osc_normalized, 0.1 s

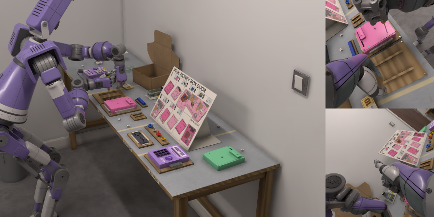R 492 -18 168, 88 47 3, 47 -88 8, 0, tips 66 95 80, 23 44 59, 5 42 51, -12 42 48. L 531 81 68, -5 57 -82, -8 82 57, 18, tips 15 -24 124, 15 -70 125, 7 -43 74, -10 -40 66. Base. Camera -324 -2287 1122, 40 81 -44, 90 -44 0

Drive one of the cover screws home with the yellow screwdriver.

[-0.072, 0.045, -0.003, 0.000, 0.003, 0.311, 1.00, 0.000, 0.000, 0.000, 0.000, 0.000, 0.000, 0.000, 0.000, 0.000, 0.000, 0.000, 0.000, 0.000, 0.000, 0.000, 0.000, 0.000, 0.000, 0.62, 0.000, 0.000, 0.000, 0.000, 0.000, 0.000, 0.000, 0.000, 0.000, 0.000, 0.000, 0.000, 0.000, 0.000, 0.000]
